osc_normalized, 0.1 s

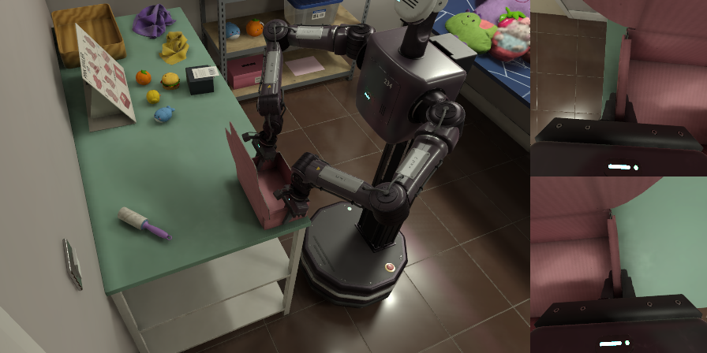R 470 -171 814, 28 0 -96, 0 -100 0, 9. L 472 89 805, 29 0 -96, 0 -100 0, 9. Base. Camera 925 847 2015, -29 -60 -75, -92 39 4

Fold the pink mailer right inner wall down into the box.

[0.000, 0.001, -0.025, 0.000, -0.004, 0.001, 0.89, 0.000, 0.000, 0.000, 0.000, 0.000, 0.000, 0.87, 0.000, 0.000, 0.000]
